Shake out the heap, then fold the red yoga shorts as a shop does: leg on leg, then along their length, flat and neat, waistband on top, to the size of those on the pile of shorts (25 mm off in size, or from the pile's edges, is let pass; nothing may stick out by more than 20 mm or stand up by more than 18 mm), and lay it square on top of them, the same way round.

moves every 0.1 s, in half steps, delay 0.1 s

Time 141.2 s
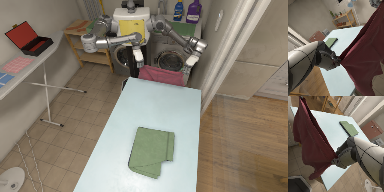C552 R481700481497599511527511405000t517542634i525555636m504553636r488551631e397632466 L571701456489599488565517574000t518450633i528442637m505453631r489449631e600706549

R479512440496500498500t505536481 L483508441497500501500t504468482
R478512439496500498500t505536481 L481508440495500502500t504468482
R478512437494500498500t505536481 L482510439t504468482
R477514434494500498500t505536481 L482510439495498502500t504468482
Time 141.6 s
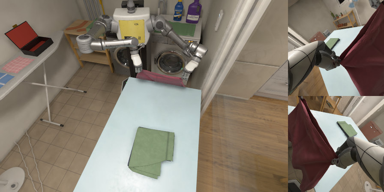C552 R478703469497600509528510404000t517542634i525555636m504553636r488551631e389633466 L568703444487598486565519574000t518450633i527442637m505453631r489449631e597707540

R477516434494500498500t505536481 L481510436t504468482e473506445
R475516434494500498500t505536481 L479512435495500502500t504468482
R475518434494502498500t505536481 L480514433495498502500t504468482
R474518431494502498500t505536481 L482516434495496502500t504468482
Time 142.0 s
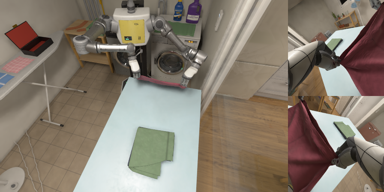C552 R474707456498600506528506404000t517542634i525555636m504553636r488551631e382636468 L564707430485598484564522573000t518450633i527442637m505453631r489449631e592707529

R474520431494502500500t505536481 L481518436495494502500t504468482
R474522431494504500500t505536481 L479520435496494500500t504468482
R474524431493506497500t505536481 L479522435496492500500t504468482
R474524431493506497500t505536481 L479522435495490502500t504468482
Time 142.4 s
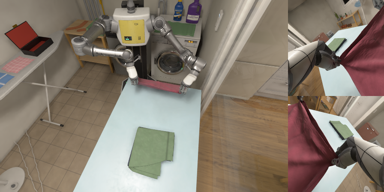C552 R470711441499600503526503404000t517542634i525555636m504553636r488551631e378639469 L560711415484597481561525575000t518450633i527442637m505453631r489449631e586708520

R474526433493506497500t505536481 L480524438495490502500t504468482
R475526434492506499500t505536481 L480524438495490502500t504468482
R475528434492506499500t505536481 L480524438496488500500t504468482
R475528434492506499500t505536481 L479524440495488502500t504468482
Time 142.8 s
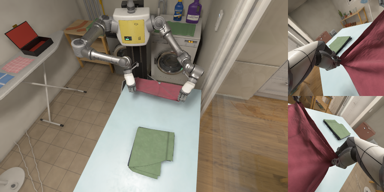C552 R466717427501600499522499402000t517542634i525555636m504553636r488551631e377643469 L556717401483596478556527578000t518450633i527442637m505453631r489449631e579708511

R475528435492508499500t505536481 L481526442493488501500t504468482e453506461
R476526438490506498500t505536481 L482526443493490501500t504468482
R477528441490506498500t505536481 L482526445493490501500t504468482
R478528443490506498500t505536481 L482524445493490501500t504468482
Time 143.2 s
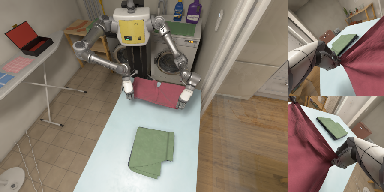C552 R462723414501600494518494402000t517542634i525555636m504553636r488551631e377647469 L552723388483595474549531581000t518450633i527442637m505453631r489449631e571709503

R477528445490506498500t505536481 L485526448493490501500t504468482
R477526445490506498500t505536481 L484524450490490502500t504468482
R478526448487506499500t505536481 L484526455490490502500t504468482
R480526453487506499500t505536481 L483524456490490502500t504468482
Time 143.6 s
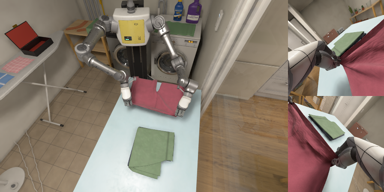C552 R459729402502599489514489402000t517542634i525555636m504553636r488551631e379652469 L549729376483594469543535583000t518450633i528442637m505453631r489449631e563708497

R479526457489506500500t505536481 L487524458490492502500t504468482
R479526457489504500500t505536481 L486522460490492502500t504468482
R482524460490504498500t505536481 L487522464492492503500t504468482
R482522465490504498500t505536481 L488520467492492503500t504468482
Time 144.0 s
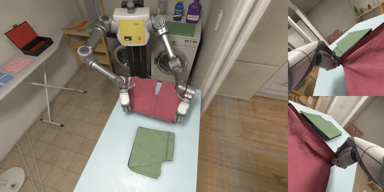C552 R456735392502598482510482402000t517542634i525555636m504553636r488551631e382657468 L546735366483591462538541583000t518450633i528442637m505453631r489449631e557707492

R483520467489504500500t505536481 L491518470493492501500t504468482
R484518470491504501500t505536481 L491514475493494501500t504468482
R487512479494504500500t505536481 L494510482496494500500t504468482
R490506492t505536481 L497502492t504468482
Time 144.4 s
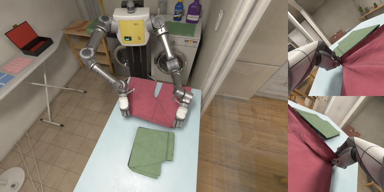C552 R454739385502597476508476403000t517542634i525555636m504553636r488551631e385661468 L544739359483589458533546583000t518450633i528442637m505453631r489449631e551704488

Rt505536482 L497498501498498499500t504468482
Rt505536482 Lt504468482
Rt505536481 Lt504468482
Rt505536481 Lt504468482
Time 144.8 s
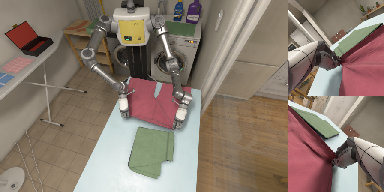C552 R454740384502597475507475403000t517542634i525555636m504553636r488551631e385662468 L543740358483588456531547583000t518450633i528442637m505453631r489449631e550704487

Rt505536481 Lt504468482
R492500499502502501500t505536481 L498498504503500499500t504468482
R492500499506504500500t505536481 L497498503505500498500t504468482
R491500496513506499500t505536481 L496498500508500497500t504468482
R489502495517506501500t505536481 L493498501508500497500t504468482
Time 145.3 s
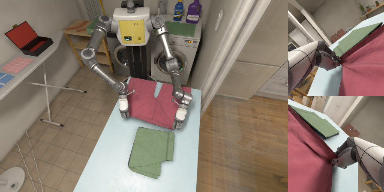C552 R454740383502598478505478402000t517542634i525555636m504553636r488551631e386662468 L543740358484589458532545584000t518450633i528442637m505453631r489449631e550703486

R489502495520508499500t505536481 L491500501510500496500t504468482
R489502495520510499500t505536481 L489500500513500495500t504468482
R487502495522510500500t505536481 L489500500513500495500t504468482
R487502495522510500500t505536481 L489500500513500495500t504468482
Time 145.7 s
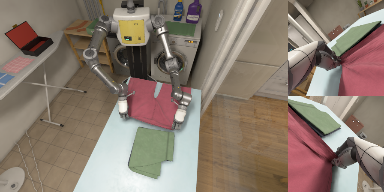C552 R452742383501600493499493400000t517542634i525555636m504553636r488551631e390661467 L542741357487593466533537587000t518450633i528442637m505453631r489449631e548700483

R488502497522510500500t505536481 L491502501513500495500t504468482
R490502498520508499500t505536481 L491498501510500496500t504468482
R491502496518508499500t505536481 L493498501509500495500t504468482
R492502499515508500500t505536481 L493498501509500495500t504468482
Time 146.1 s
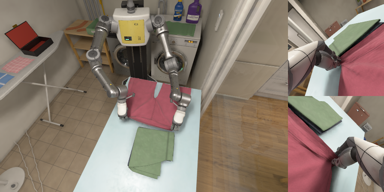C552 R451742382501600508493508401000t517542634i525555636m504553636r488551631e396663467 L540742357490596474534528590000t518450633i528442637m505453631r489449631e546695479

R493500501t505536482 L495498502t504468482
R495498502502502501500t505536482 L497496503503500499500t504468482
R497498503500500500500t505536481 Lt504468482
Rt505536481 Lt504468482
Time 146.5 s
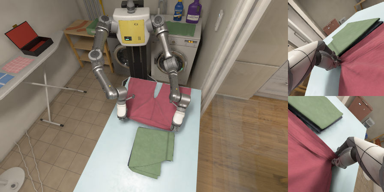C552 R450743382502599514490514402000t517542634i525555636m504553636r488551631e400664467 L540743357491597477535524590000t518450633i528442637m505453631r489449631e544692477

R497498503t505536482 Lt504468482
Rt504532484i495481491m501490494r500502500 Lt503472485i492523489m500501499r499498500
Rt501515493i498494496m502501497r500509501 Lt500491495i496507497m501492502r499492500
Rt499494499i500511500m502512500r500517501 L498498506t497514500i498492499m501480504r500479502
Rt498486500i499513499m501516499r500520501 Lt496521502i497487499m500478504r500484501
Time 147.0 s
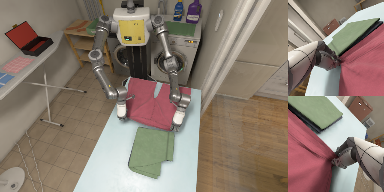C552 R450743382502599514490514402000t517543634i526556636m505555636r488554632e400664467 L540743357491597477535524590000t519450633i528441637m505451632r488446631e544692477

Rt497483501i499515499m500516499r500512499 Lt496522501i498485498m501485502r500492499
Rt498490501i499510500m500509500 Lt498511501i498488499m501490501r500495499
Rt500497501i500504501m500503501 Lt500503500i500497500m501492501
Rt500501500 Lt500499500i500502500
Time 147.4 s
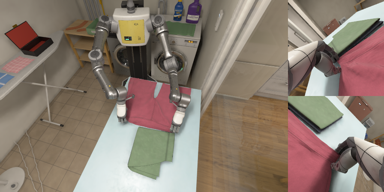C552 R450743382502599514490514402028t515528634i525573635m506573635r488572631e400664467 L540743357491597477535524590027t515472634i525426635m506431635r488430631e544692477

Rm500499500
Li500502500
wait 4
R497496501 L497494503m500499500
R496494498 L498492499
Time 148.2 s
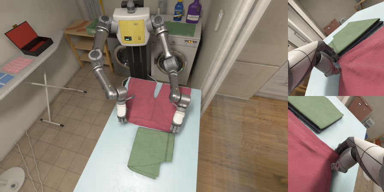C552 R450743382502599514490514402027t515529634i525573636m506572635r488573631e400664467 L540743357491597477535525590028t515471634i525428635m507426635r488427632e544692477

R495490496 L499490497497500501500
R493486495 L500484496m500500501
R491480496 L501480498496500500500
R490474498 L501474498493500501500
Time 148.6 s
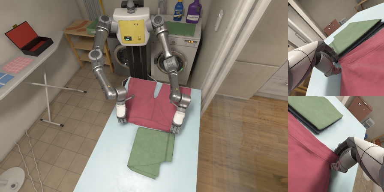C552 R449742380502599514490514402027t515529634i525573636m506572635r488573631e400663467 L540742355491597476535526590027t515471634i525428635m507426635r488427632e544690476

R489470500 L503470503492498503500m500501500
R490464502496500500500 L503462503492498503500
R490458504493500501500 L503458503492498503500
R489454506493500501500 L503456503492498503500
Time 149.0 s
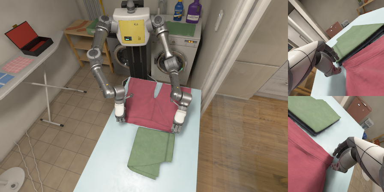C552 R447736380501599513490513401027t515529634i525573636m506572635r488573631e397660466 L541736354489595471533531589027t515471634i525428635m507427636r488427632e546692477

R489456506494500500500 L503456503492496503500
R490460504496500500500 L503460503492496503500
R494470504496500500500 L501470503
R496484505
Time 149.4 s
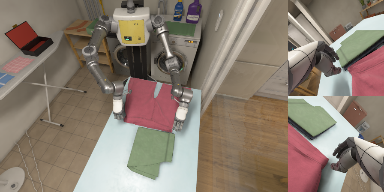C552 R446727380501600508490508401027t515529634i525573636m506572635r488573631e391654466 L542727354488593466530536588027t515471634i525428635m507427636r488427632e548695480

L499494502498500499500
L498498504
hold
hold
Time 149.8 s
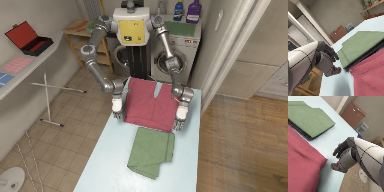C552 R445726380501600507490507401027t515529634i525573636m506572635r488573631e390653466 L542726354488593465530537588027t515471634i525428635m507427636r488427632e549695480

hold
hold
L498496504
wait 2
R495496507t500498500i500501499m500502500r500502500 L496494516504494500500t500502500i500498500m500499499r500498500
R489494511t499495500i500505499m500505500r500506500 L495492528511486500500t499505500i500494500m500495499r500495500
R483492515497498501500t499492500i500508500m500508500r500509500 L491492537515482500500t499508500i500491500m500492500r500492500
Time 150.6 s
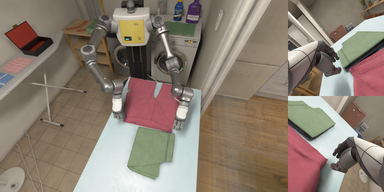C552 R445726380501600507490507401027t515529634i525573636m506573635r488573631e390653466 L542725355489593466529536589028t515471634i525428635m507427635r488426632e549696481

R482492517496498500500t499491500i500509500m500509500r500509500e476506505 L491490544518480499500t499509500i500491500m500491500r500491500
R482492517496498500500 L489490547520476498500
R480492518496498498500 L490490550521474496500m500497500
R480490518 L490490550521474496500
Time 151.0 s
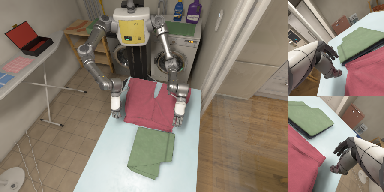C552 R442724383500600505491505401047t513519634i525583635m506583635r488583631e384652467 L541724363493597476515525596047t513481634i525417635m507417635r488416632e547702484

R482490518497498501500 L490490550522474498500
R482490518497498501500 L489490547522476498500
R484492517496498500500 L492490544520478498500
R486492514 L493492538517480496500
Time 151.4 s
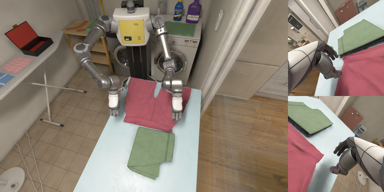C552 R438723386500600502492502400048t513518634i525583635m506583635r488584631e377650469 L539722374498599490497510599049t513482634i525417635m507416635r488416632e544705486

R489494511498498499500 L493494532514484497500
R492494508 L494496519509492499500
hold
hold
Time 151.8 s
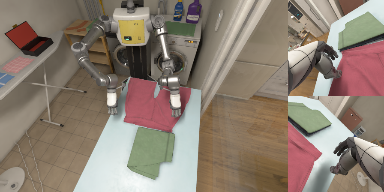C552 R435722388501600500493500400048t513518634i525583635m506583635r488584631e373649470 L538722380500600499486501599049t513482634i525417635m507416635r488416632e542706486

hold
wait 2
L501498503
L502498501
hold
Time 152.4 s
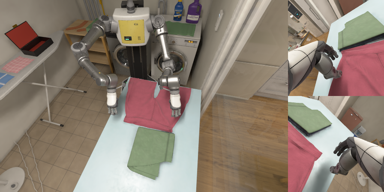C552 R436722388501600500493500400048t513518634i525583635m506583635r488584631e373649470 L538722380500600500486500599049t513482634i525417635m507416635r488416632e542706486

hold
hold
B500497502
B501490509
B502479519
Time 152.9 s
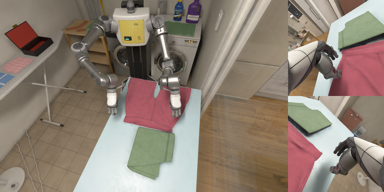C552 R436722388500600500494500400048t513518634i525583635m506583635r488584631e373649470 L539722381500600500485500599049t513482634i525417635m507416635r488416632e542706486

B503468529
R493500501500500500500 B504458538
B506450546
B507443553
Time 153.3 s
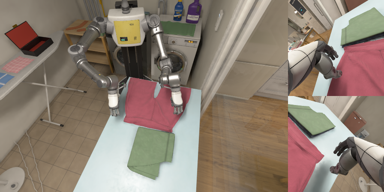C552 R439722385500600500503500400048t513518634i525583635m506583635r488584631e370649462 L543722387500600500476500597049t513482634i525417635m507416635r488416632e537706491

B508437559
B509433562
B510431563
B509432563
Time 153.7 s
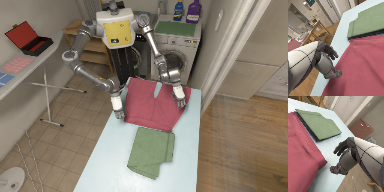C552 R447722380500600501520500402048t513518634i525583635m506583635r488584631e365649445 L548722400500600500460500592049t513482634i525417635m507416635r488416632e525706501

B509434562
B508438558
B507443552
B506451545
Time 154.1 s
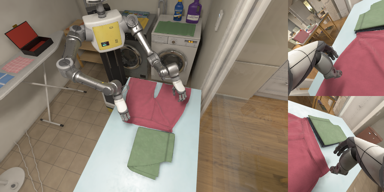C552 R455722376500600501537501407048t513518634i525583635m506583635r488584631e364649425 L551722413500600500444500583049t513482634i525417635m507416635r488416632e511706509

B505459538
B503469529
B502480518
B501491509
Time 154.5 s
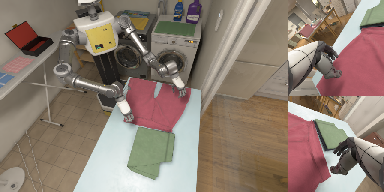C552 R460722374500600501546501411048t513518634i525583635m506583635r488584631e364649413 L552722421500600500436500577049t513482634i525417635m507416635r488416632e501706513

B503494507
B508489514
B515478526
B521469538
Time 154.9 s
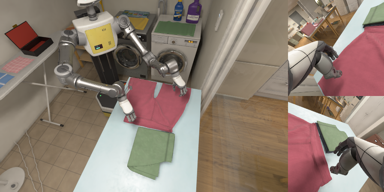C552 R465721374500600500550500413048t513518634i525583635m506583635r488584631e366649409 L555721424500600499433501575049t513482634i525417635m507416635r488416632e499706513

B527461547
B532455555
B536450562
B539447567
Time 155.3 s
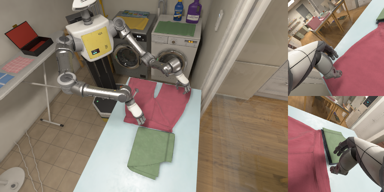C552 R482722367500600501562500421048t513518634i525583635m506583635r488584631e378650390 L563722430500600500423500564049t513482634i525417635m507416635r488416632e496706511

B540445568
B540445568
B538447566
B536451562
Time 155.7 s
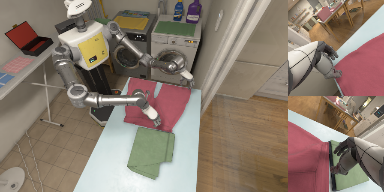C552 R506722364500600501576501435048t513518634i525583635m506583635r488584631e400649366 L574722442500600500412500548049t513482634i525417635m507416635r488416632e492706508

B532455556
B527462548
B521469538
B515478527
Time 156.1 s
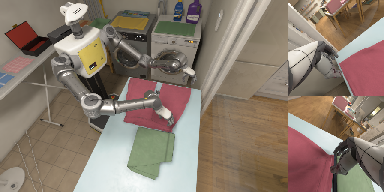C552 R526722365500600501585501448048t513518634i525583635m506583635r488584631e422649350 L581722453500600500406500534049t513482634i525417635m507416635r488416632e489706506

B509487515
hold
hold
hold
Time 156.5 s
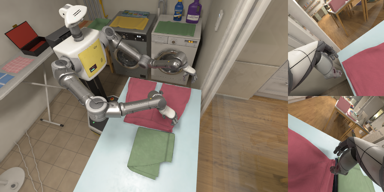C552 R531722366500600501587501451048t513518634i525583635m506583635r488584631e430649345 L582722455500600500405500530049t513482634i525417635m507416635r488416632e488706504

hold
hold
R497514497 L498512495
R494526498 L496526494
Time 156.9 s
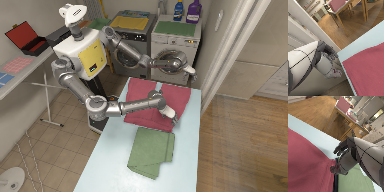C552 R531722366500600500587501451048t513518634i525583635m506583635r488584631e430649345 L582722455500600500405500530049t513482634i525417635m507416635r488416632e488706504

R493540497499500497500 L497540492499500497500
R493546497 L496546490
R493548497499500497500 L494550489
R493546495497500497500 L496548490
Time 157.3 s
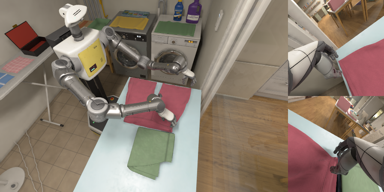C552 R530731365501600500587499451048t513518634i525583635m506583635r488584631e429654346 L582731453501600499405501530049t513482634i525417635m507416635r488416632e486709504

R493544495 L498542490499500497500
R494534498 L497534492
R494518500 L495518496
hold
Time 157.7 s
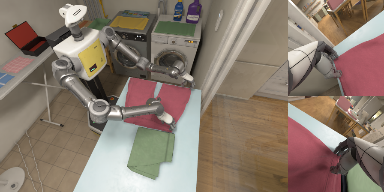C552 R529740364502600499587498451048t513518634i525583635m506583635r488584631e429658346 L582739451502600499405502530049t513482634i525417635m507416635r488416632e483711503

hold
hold
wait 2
R499498502 L499498502
R501498503
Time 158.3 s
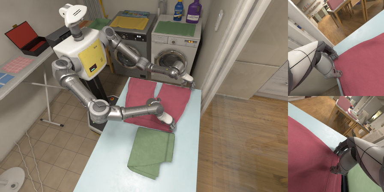C552 R529740364502600499587498451048t513518634i525583635m506583635r488584631e429659346 L582740451502600499405502530049t513482634i525417635m507416635r488416632e483712503

hold
hold
hold
R496502500 L497502501
R495508502 L497508501
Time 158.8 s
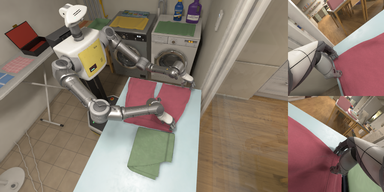C552 R530740364502600499587498451048t513518634i525583635m506583635r488584631e429659347 L582740452502600499405502530049t513482634i525417635m507416635r488416632e483712503

R495514502 L497514501
R497516501 L497514501
R496516500 L497514501
R495512502 L497512501
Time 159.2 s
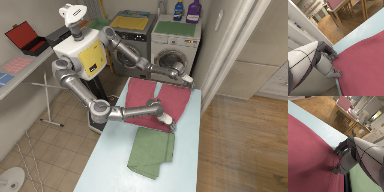C552 R529743364502600499587498451048t513518634i525583635m506583635r488584631e430660347 L582743452502600499405502530049t513482634i525417635m507416635r488416632e482712503

R496506500 L497506501
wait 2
Rt500499500
Rt500502500i500499500m500498500r500498500 Lt500498500i500501500m500502500r500502500
R495502502t501505500i500496500m500495500r500495500 L495500502t501494500i500505500m500505500r500506500
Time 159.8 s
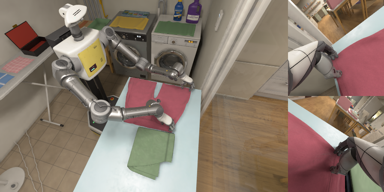C552 R529744364502600499587498451048t513519634i525583635m506584635r488584631e430661347 L582744452502600499405502530049t513482634i525417635m507416635r488416632e482713503

R492502503 L493500501
R492502503i500496500m500495500r500495500 L493500501t501495500i500505500m500505500r500506500
R492502503t501504500i500496500m500495500r500495500 L493500501t501496500i500505500m500505500r500506500
R492502503i500496500m500495500r500495500 L493500501t501496500i500505500m500505500r500506500
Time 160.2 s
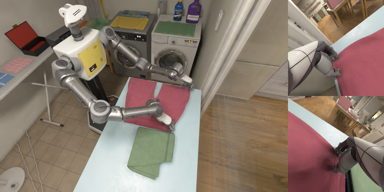C552 R528744365502600499587498451039t514523634i525579635m506578635r488578631e429661347 L581744452502600499405502530038t514476634i525422635m507422635r488423632e482713503

R492502503t500503500i500496500m500495500r500495500 L493500501t501496500i500505500m500505500r500506500
R492502503t500503500i500496500m500495500r500495500 L492500503t501496500i500505500m500505500r500506500
R492500503t500503500i500496500m500495500r500495500 Lt501496500i500505500m500505500r500506500
R492500503t500503500i500496500m500495500r500495500 L495500502t501496500i500505500m500505500r500506499
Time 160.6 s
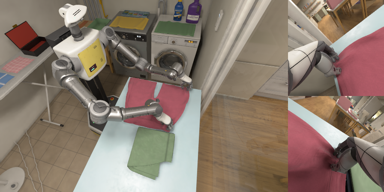C552 R527744365502600499587498451029t515527634i525573635m506572635r488572631e429661347 L579744452502600499405502530026t515472634i525428635m507429635r488431632e481714504

R494502504t500503500i500496500m500495500r500495500 L493500501t501496500i500505500m500505500r500506499
R494502504t500503500i500496500m500495500r500495500 L492500503t501496500i500505500m500505500r500506500
R491500505t500503500i500496500m500495500r500495500 L492500503t501496500i500506500m500505500
R491500505t500503500i500496500m500495500r500495500 L493500501t501496500i500506500m500505500r500505500
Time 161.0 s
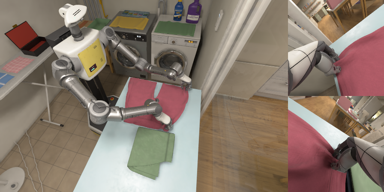C552 R526744366502600499587498451020t515531634i525568635m506566635r488566631e428661346 L579744453502600499405502530017t516467634i525434636m507435635r489439631e480715504

R491502505t500503500i500495500m500495500r500495500 L493500501t501495500i500506500m500506500r500506500
Rt500503501i500495500m500495500r500495500 L492500503t501495500i500507500m500506500r500505500
R492500503t500503501i500495500m500495500r500494500 L492500503t501495500i500507499m500506499r500506500
R492502503t501504500i499495500m500495500r500494500 L493500501t501494500i500508499m500507499
